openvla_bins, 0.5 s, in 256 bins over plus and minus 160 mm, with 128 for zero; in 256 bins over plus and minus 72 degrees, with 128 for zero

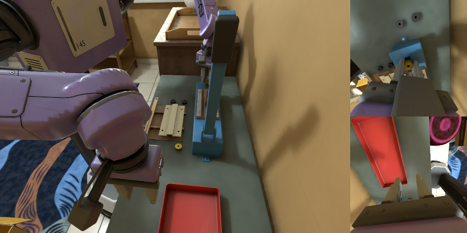R -66 146 348, 4 74 68, -99 -6 12, 40. L 140 -156 783, 5 74 67, 80 37 -47, 24. Base. Camera 524, -4 -74 -67

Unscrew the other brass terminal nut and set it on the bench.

128 128 128 128 128 128 108 128 126 127 128 128 128 51 128 128 128
